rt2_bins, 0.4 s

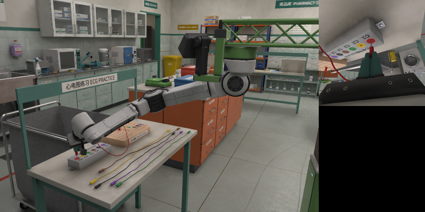R 1018 224 105, 52 -38 -77, 53 84 -5, 5. Base. Camera 245 1114 625, 35 -90 -26, -93 -37 1

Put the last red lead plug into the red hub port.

0 128 128 127 128 128 128 255 128 128 128
